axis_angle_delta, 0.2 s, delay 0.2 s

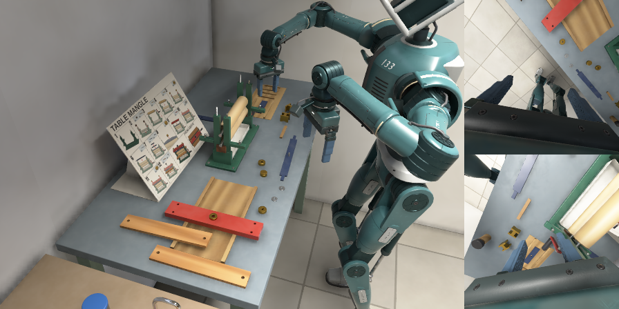R 463 -229 187, 1 0 -100, 83 55 1, 59. L 337 291 305, 1 0 -100, 34 -94 0, 110. Base. Camera 504 1197 952, 5 -79 -61, -100 -7 0

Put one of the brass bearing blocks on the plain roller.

right position: -5.7 -5.4 -6.9; rotation: 0.00 0.01 1.00 26.1
left position: 0.0 0.0 0.0; rotation: 0.96 -0.27 0.00 0.1
